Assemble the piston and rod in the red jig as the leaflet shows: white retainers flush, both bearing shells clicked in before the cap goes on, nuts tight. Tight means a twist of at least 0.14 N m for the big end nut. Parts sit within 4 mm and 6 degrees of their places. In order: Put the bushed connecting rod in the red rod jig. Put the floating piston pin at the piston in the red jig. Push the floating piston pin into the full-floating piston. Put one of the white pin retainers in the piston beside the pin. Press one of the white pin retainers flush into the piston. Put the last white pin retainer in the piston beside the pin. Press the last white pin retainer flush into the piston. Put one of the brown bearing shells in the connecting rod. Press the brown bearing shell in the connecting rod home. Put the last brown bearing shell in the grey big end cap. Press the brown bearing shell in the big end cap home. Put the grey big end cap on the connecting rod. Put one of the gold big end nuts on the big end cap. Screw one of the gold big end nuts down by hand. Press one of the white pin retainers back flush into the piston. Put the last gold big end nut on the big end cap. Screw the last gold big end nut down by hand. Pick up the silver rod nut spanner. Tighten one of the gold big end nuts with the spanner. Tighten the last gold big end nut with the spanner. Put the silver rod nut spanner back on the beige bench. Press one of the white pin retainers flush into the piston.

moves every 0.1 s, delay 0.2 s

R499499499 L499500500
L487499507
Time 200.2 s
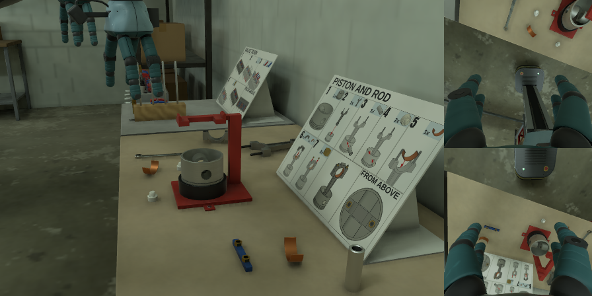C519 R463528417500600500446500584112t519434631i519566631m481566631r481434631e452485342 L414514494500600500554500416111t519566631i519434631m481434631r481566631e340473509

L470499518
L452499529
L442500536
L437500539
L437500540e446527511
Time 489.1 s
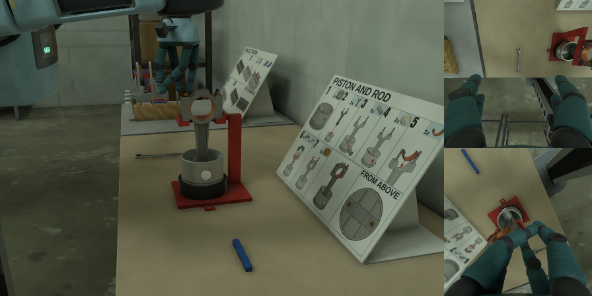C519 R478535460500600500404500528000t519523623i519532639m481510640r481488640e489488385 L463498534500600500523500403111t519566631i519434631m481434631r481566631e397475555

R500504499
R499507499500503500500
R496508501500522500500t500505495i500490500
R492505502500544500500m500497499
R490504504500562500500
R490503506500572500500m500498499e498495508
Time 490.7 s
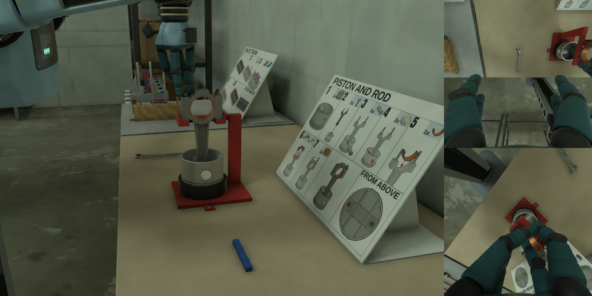C519 R476537468500600499562501578000t519523623i519533639m481513640r481487640e487484392 L463498534500600500523500403111t519566631i519434631m481434631r481566631e397475555

R502496499m500496499r500510498
R500493498500501500500
R497492496500479499500r500511498
R494494494500456499500t500505495e501500497
R492497492500437500500i500489500m500498500e502503495
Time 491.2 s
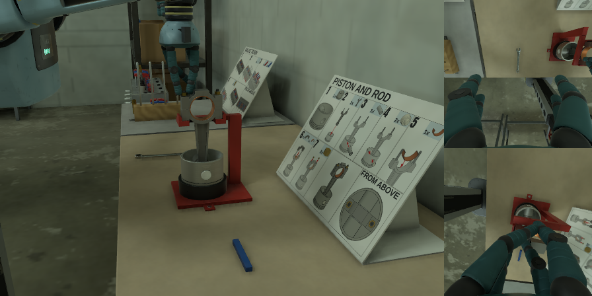C519 R478536469499600500591501541000t519523623i519532639m481513640r481488640e487483393 L463498534500600500523500403111t519566631i519434631m481434631r481566631e397475555

R492499490500428500500m500500501r500508498e503505493
R494500489500425500500m500499500r500504499e503506492
R496500488500424500500m500499500e503507492
R498500487500424500500i500490499m500499500r500499500e503507491
R500500487500423500500r500496501e503508491
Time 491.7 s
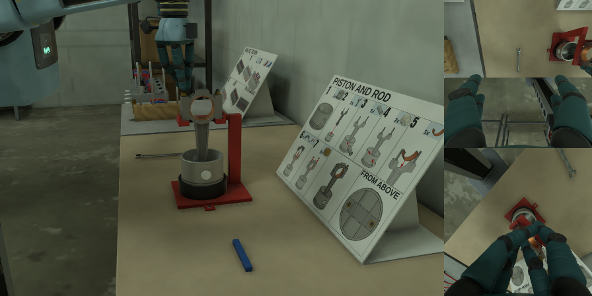C519 R475535466500600500540500592000t519523623i519532639m481511640r481497638e488484391 L463498534500600500523500403111t519566631i519434631m481434631r481566631e397475555

R502500487499423500500m500501500r500495501e503508490
R505500488499423500500i500490499r500495501e503509490
R507500489499424500500m500499500r500495501e502506493
R508500491499427500500t500506496
R506500494500446500500r500496500
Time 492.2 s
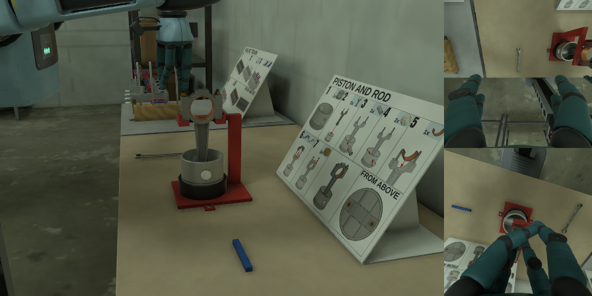C519 R476535462500600500435500576000t519523623i519532639m481512640r481494639e489487386 L463498534500600500523500403111t519566631i519434631m481434631r481566631e397475555

R504500497500468500500r500495500
R501504498r500497500
R499507499500499500500t500505495r500499500
R496508500500521500500i500489500r500502500
R493505502500544500500m500497499r500501500
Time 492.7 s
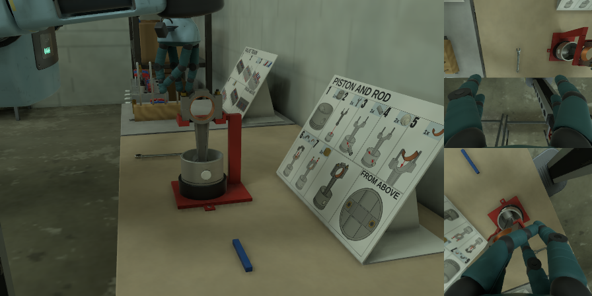C519 R478535460500600500404500529000t519523623i519533639m481511640r481489639e489489385 L463498534500600500523500403111t519566631i519434631m481434631r481566631e397475555

R491503505500563500500e499497506
R491502507500572500500t500505496m500497499r500501500e498494509
R493501509500576500500i500489499m500499499e497492512
R494501510500577500500m500498499r500506499
R497500510500577500500r500503500
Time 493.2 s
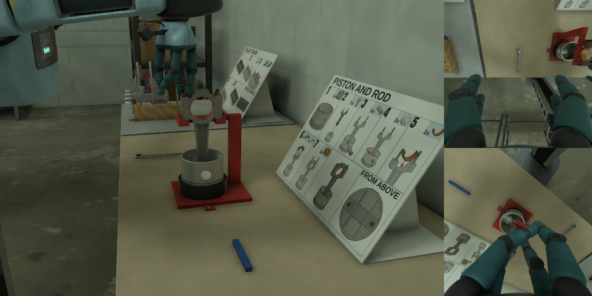C519 R476537461500600500431500573000t519523623i519533639m481512640r481486640e489488386 L463498534500600500523500403111t519566631i519434631m481434631r481566631e397475555

R499500510501577500500m500499500r500504500
R501500510501577500500m500500501r500506499e497494510
R503500510501577500500r500508499e497493509
R506500509500576500500m500496499e497493507
R507500508500573500500t500506496m500495499e497494507
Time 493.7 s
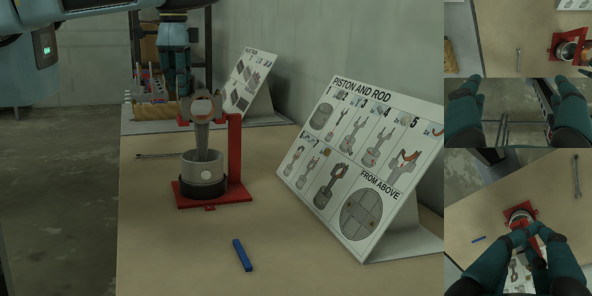C519 R476537466500600499536501593000t519523623i519532639m481514640r481486640e488485391 L463498534500600500523500403111t519566631i519434631m481434631r481566631e397475555

R508500504500554500500r500508498
Rm500494499r500508498
R502495499
R500491498r500506499
R500483498t500505495m500496499r500507498
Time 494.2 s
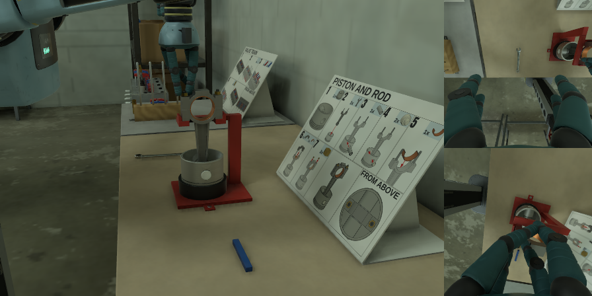C519 R477537469499600499590501544000t519523624i519533639m481511640r481488640e487484393 L463498534500600500523500403111t519566631i519434631m481434631r481566631e397475555

R499478498m500498499
R499474499i500489500m500501500r500502499
R499472499m500502500r500497501
R499478499
Rr500497501
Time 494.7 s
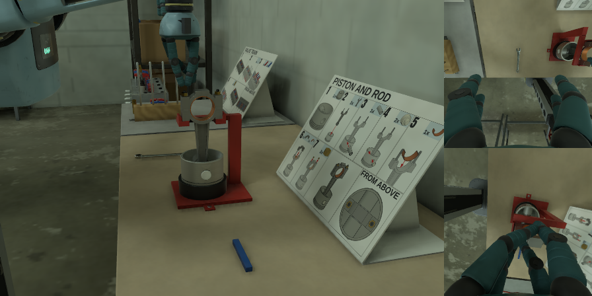C519 R478530469499600500591501541000t519523623i519533639m481509639r481493639e486481393 L463498534500600500523500403111t519566631i519434631m481434631r481566631e397475555

Ri500489499
Rr500499500
Rr500499500
hold
Ri500487499m500501501
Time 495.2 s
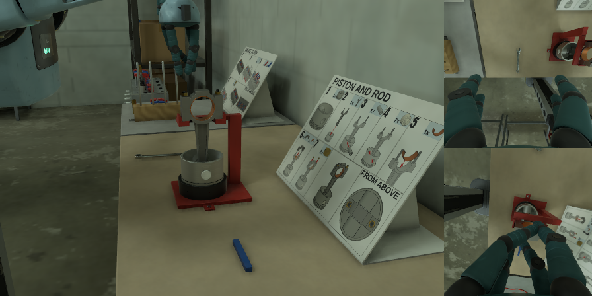C519 R478526469499600500591501541000t519523623i519532639m481510639r481490640e486479393 L463498534500600500523500403111t519566631i519434631m481434631r481566631e397475555

Rt500494504i500496500m500509502r500491501
Rt500467516i500514498m500527500r500473500
Rt500437516i500532494m500544495r500456495
R499500498500501500500t500419504i500539491m500548491r500453491
Rt500439495m500536490r500465491
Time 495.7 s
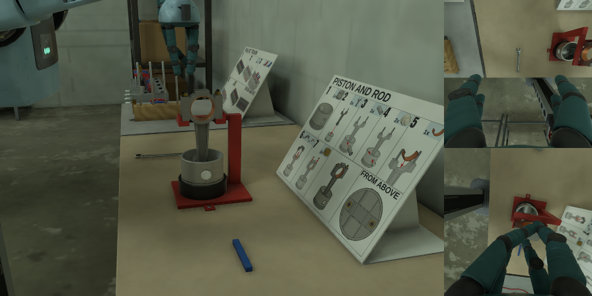C519 R478526469499600500591501541001t519515628i519533639m481518641r481482641e486479393 L463498534500600500523500403111t519566631i519434631m481434631r481566631e397475555

Rt500463491i500515494r500480493
Ri500504497
Rt500495498i500500499m500503498
Ri500500499
Rt500511504i500491504m500492503r500507503
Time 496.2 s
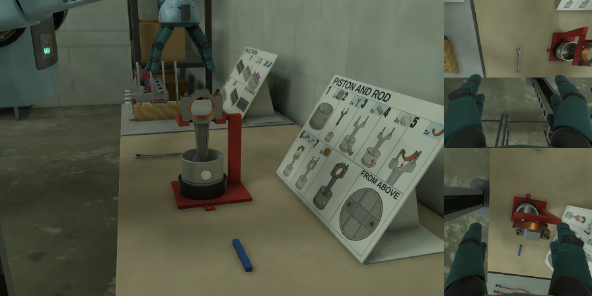C519 R478526469499600500591501540112t519432632i519570631m481565632r481435632e486479393 L463498534500600500523500403111t519566631i519434631m481434631r481566631e397475555

Rt500538509i500476508m500481507r500522508
Rt500567505i500456510m500456509r500542509
Rt500584488i500448506m500451506r500551505
Rt500568480i500462502r500537502
Ri500477499r500519500
